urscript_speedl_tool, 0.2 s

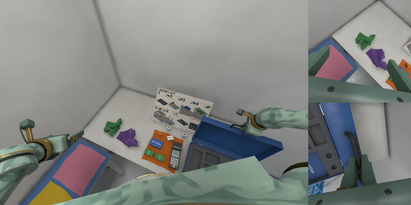R 485 602 301, 12 96 26, 38 -29 88, 10. L -361 471 200, -14 74 65, 98 1 19, 110. Base. Head -12 52. Camera 939, 0 78 62, 100 0 0

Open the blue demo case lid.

speedl(in_tool([-0.001, 0.026, 0.018, 0.01, 0.00, 0.00]), a=5) # right
rq_move(239) # right
speedl(in_tool([0.000, 0.000, 0.000, 0.00, 0.00, 0.00]), a=5) # left
rq_move(0) # left
set_base([0.000, 0.000, 0.00])
set_head([0.00, 0.00])
